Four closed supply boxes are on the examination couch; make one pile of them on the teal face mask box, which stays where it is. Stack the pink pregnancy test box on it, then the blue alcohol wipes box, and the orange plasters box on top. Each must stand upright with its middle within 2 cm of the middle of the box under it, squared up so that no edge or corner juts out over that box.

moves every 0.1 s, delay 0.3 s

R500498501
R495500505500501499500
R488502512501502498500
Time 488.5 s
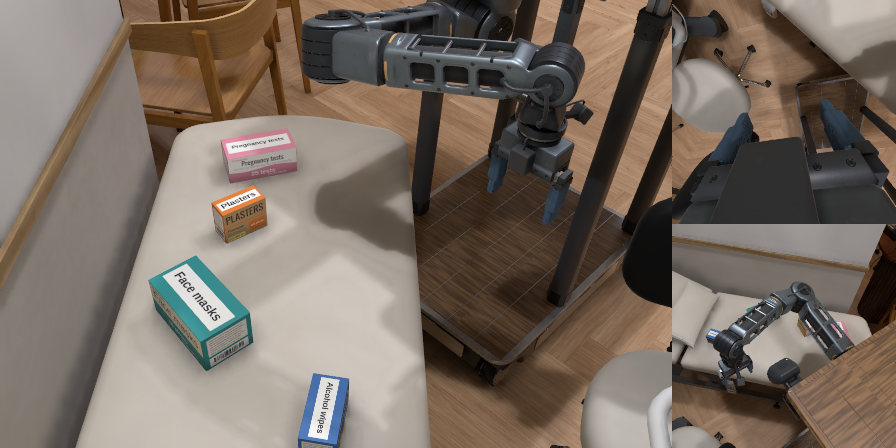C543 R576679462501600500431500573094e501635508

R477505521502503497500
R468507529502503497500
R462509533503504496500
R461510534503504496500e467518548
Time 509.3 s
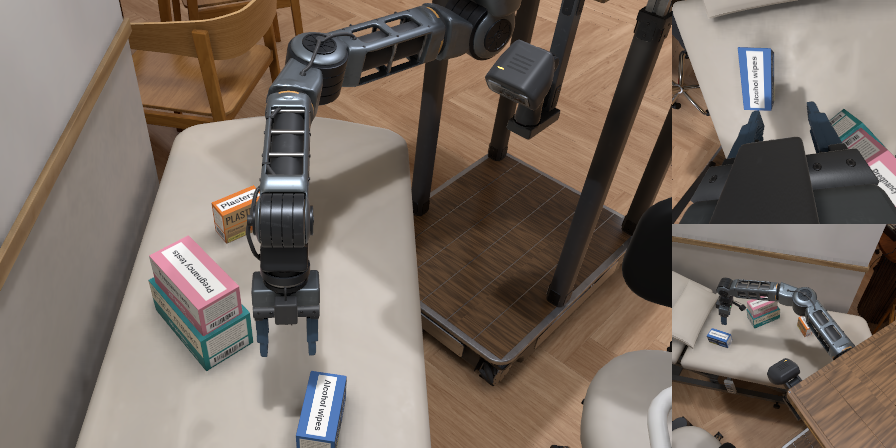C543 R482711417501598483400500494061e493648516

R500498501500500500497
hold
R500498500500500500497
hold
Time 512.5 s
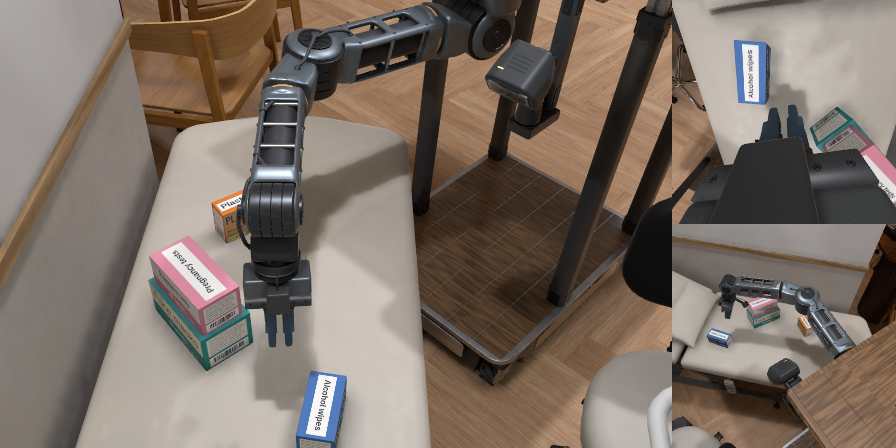C543 R480710418501598483400500492013e492648517

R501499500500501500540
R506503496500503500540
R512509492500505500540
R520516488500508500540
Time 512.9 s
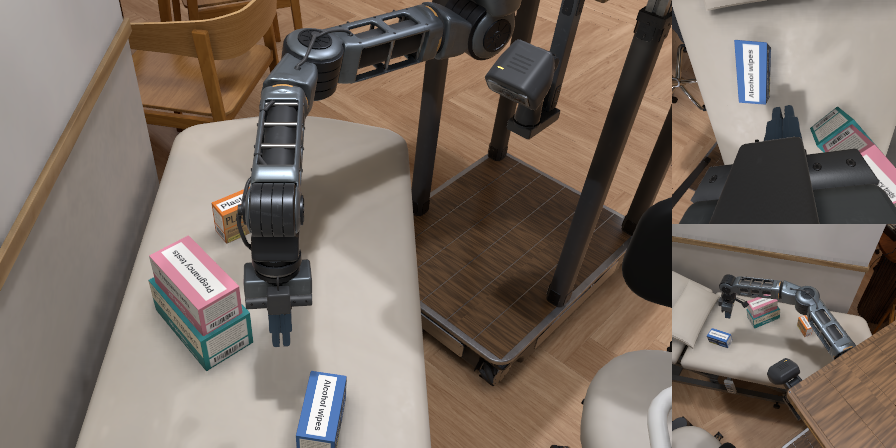C543 R481710418501598483400500492004e492648517

R525521484500511500540
R527524482500511500540e516511482
R525523484500511500540e516510483
R519519488499509501540e512509487
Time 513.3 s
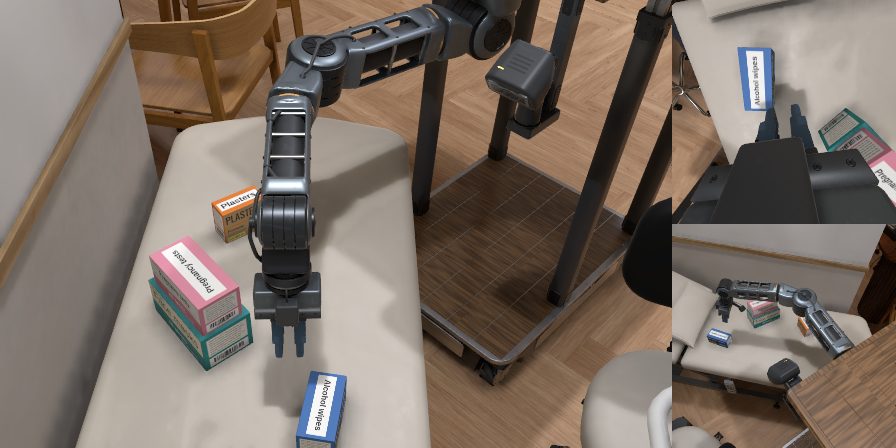C543 R485714415500599483400500499025e494650513

R512514493499506501540e508508490
R505505497
hold
R500498501
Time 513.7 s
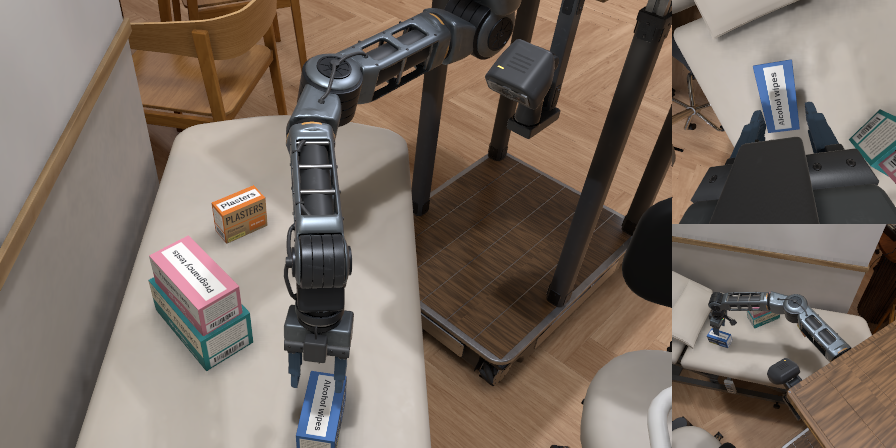C543 R495725407497599483401500515061e501655506

hold
hold
R500498501
hold
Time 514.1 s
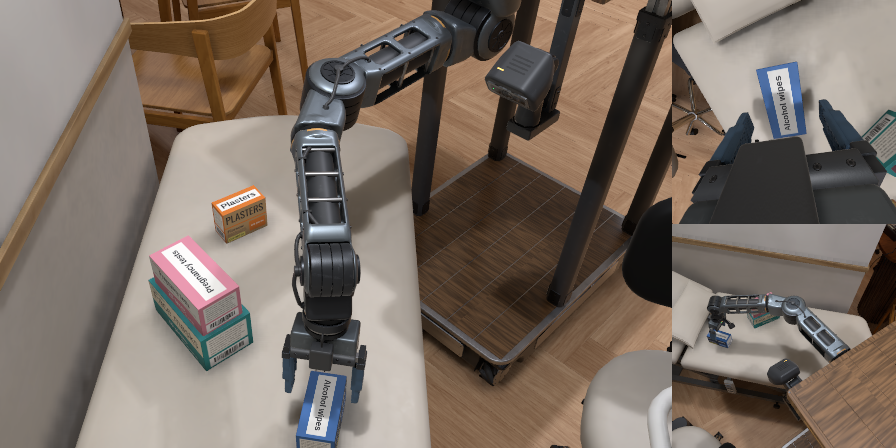C543 R496726406496598483401499517092e501655505

R499498501
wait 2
R501499501500500500497
R501508500
R501518498501500499500
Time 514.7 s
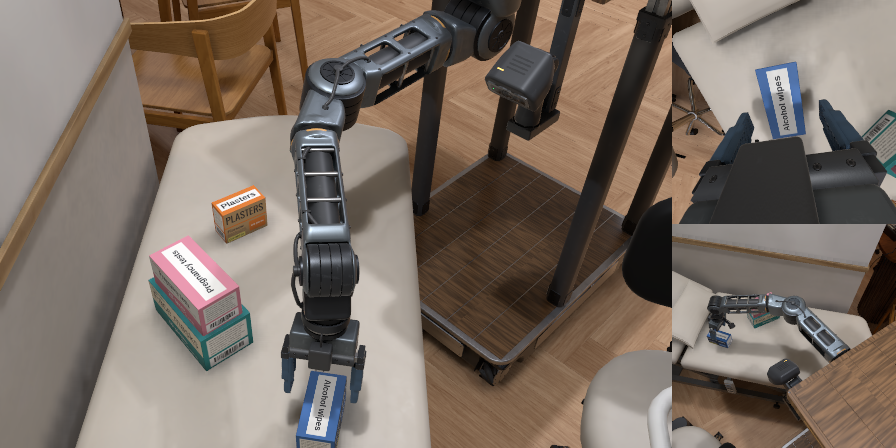C543 R496727406496598483401499517092e501656505

R501527497
R501531497
R500529497499500501497e508515493
R499524498e507513494
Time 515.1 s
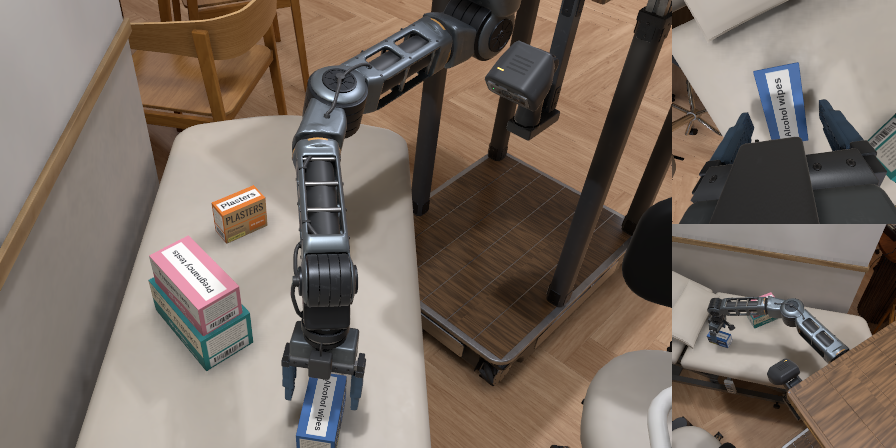C543 R496732406498599484401500517089e502658504

R500516498499500500497
R501510499
R500503500
hold
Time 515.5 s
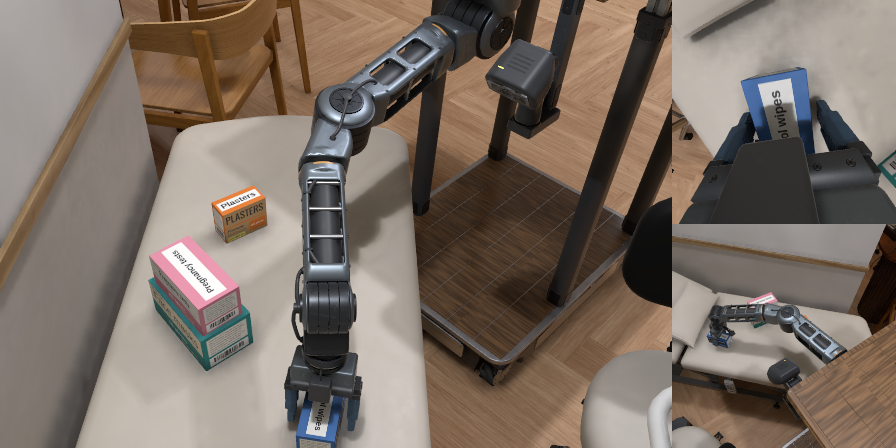C543 R496745404497599484402500517083e506666501

hold
hold
hold
R500498501500500500497
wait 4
R501498500500500500497
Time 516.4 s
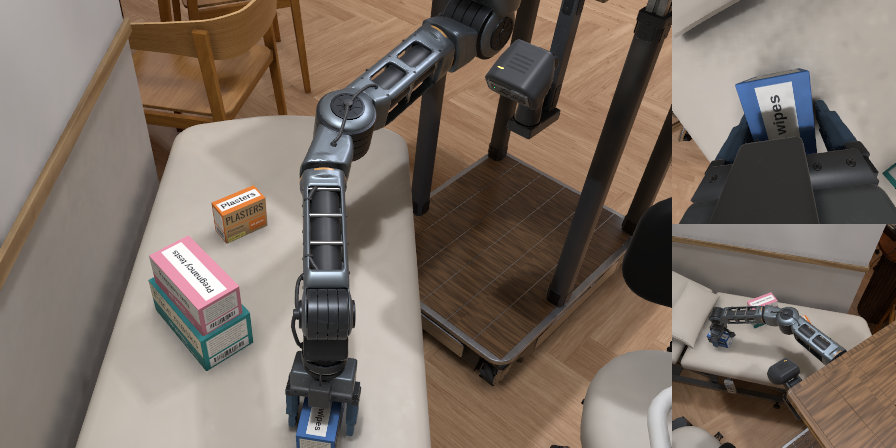C543 R496747404497599483401500517083e506668501

hold
R500498501500500500497
R500498501
R500498501500500500497
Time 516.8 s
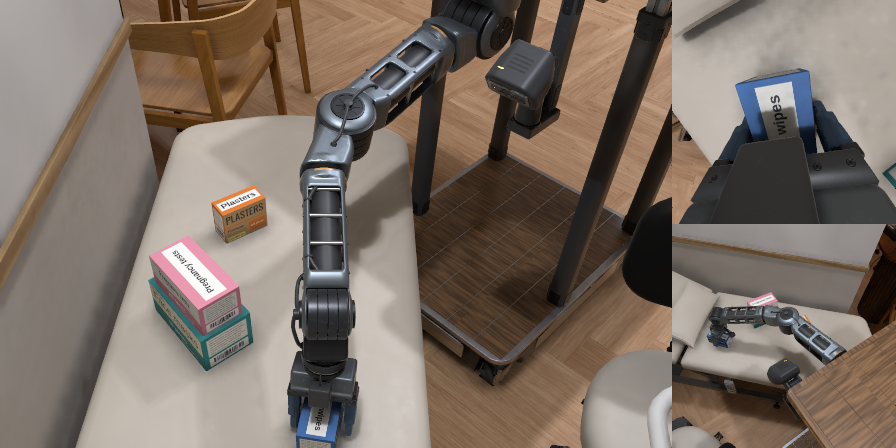C543 R496747404497599483402500517077e507668501

hold
R500498501500500500497
hold
R501498500500500500497
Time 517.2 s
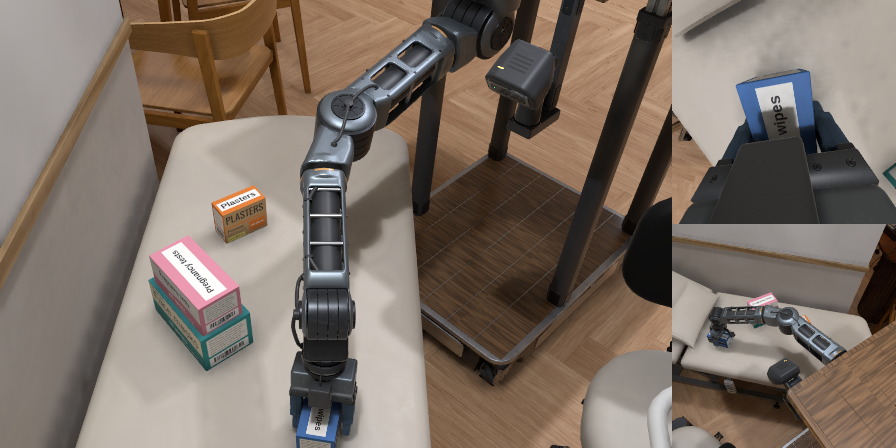C543 R496747404497599483402500517071e507668501

hold
R501498501500500500497
hold
R500498501500500501497
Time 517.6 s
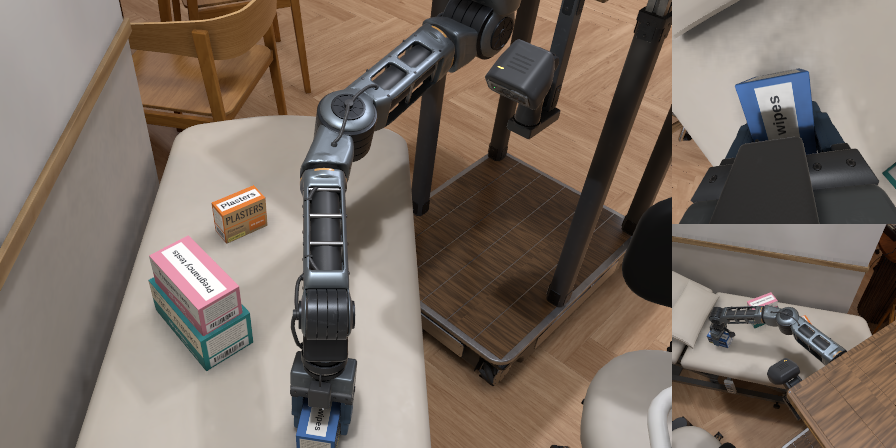C543 R496747404497599484402500517065e507668500

R500496501
R500487501
R500474500499500500497
R499459500e494476502
